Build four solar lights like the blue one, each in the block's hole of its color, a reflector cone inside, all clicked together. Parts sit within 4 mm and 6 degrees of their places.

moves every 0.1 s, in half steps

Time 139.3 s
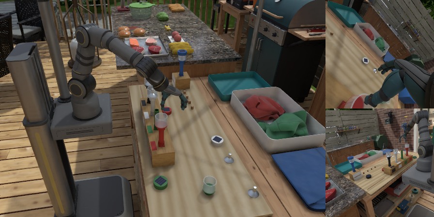C533 R509649478499600499599501514069t512498604i520580605m505580605e423587519

R629510549500510498500t500498501
R627524550500510498500
R625536548500510498500
R621548547500508498500t500501500
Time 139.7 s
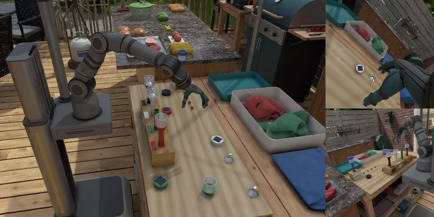C533 R534653488499600499600501507074t512496605i520582605m505582605e438594518

R616562544500510498500
R610572543500510498500
R601586538500510498500
R590598534500510498500
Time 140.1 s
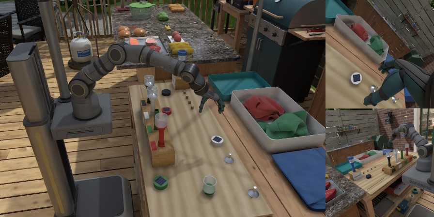C533 R553666495499600499600501501073t512497604i520582605m505582605e453607519

R575610529500510498500
R561620523500510498500
R546628516500510498500
R532628508500510498500
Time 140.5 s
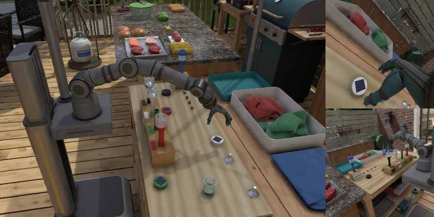C533 R564687500499600499600501495073t512497604i520582605m505582605e463623520

R517614505
R506592501502506498500
R502556500
hold
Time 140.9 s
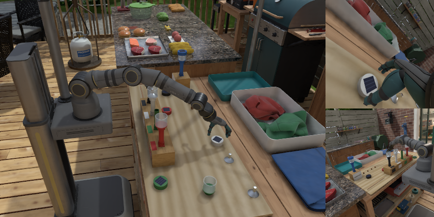C533 R565702500500600500600500492073t512497604i520582605m505582605e467633520

hold
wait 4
R498500498
hold
hold
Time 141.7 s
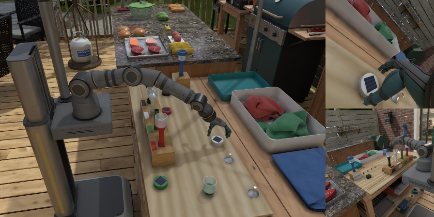C533 R565703500500600500600500491073t512497604i520582605m505582605e467633520

hold
R500522500t500503500i500497500m500497500
R502542502t500505500i500495500m500494500
R502548500t500505500i500495500
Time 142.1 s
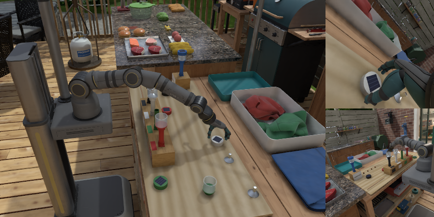C533 R565707500500600500600500491066t513500604i520579605m505579605e467635520

R500536500t500505500i500495500m500495500
R498520500t500505500i500495500m500495500
Rt500505500i500495500m500495500
Rt500505500i500495500m500495500
